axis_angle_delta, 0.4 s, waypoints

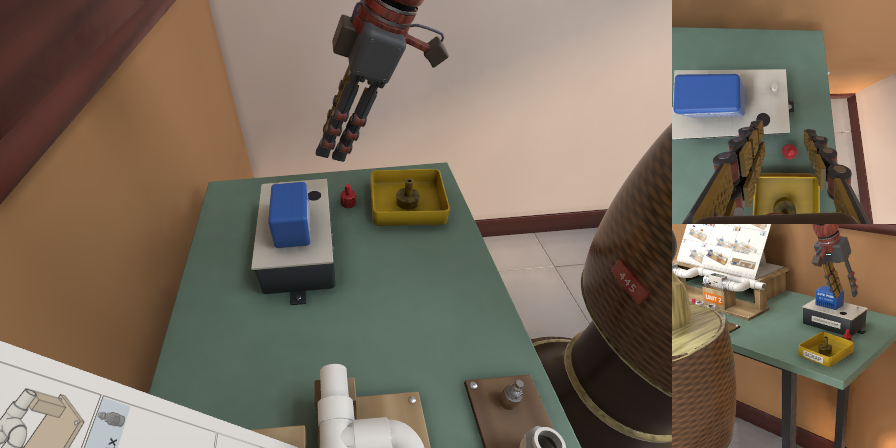R 586 -231 167, 38 -15 -91, -7 -99 13, 46. Camera 623 277 474, -4 -71 -70, -99 11 -5

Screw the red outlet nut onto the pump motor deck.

position: -2.3 -2.8 -2.0; rotation: 0.32 0.95 0.00 13.0
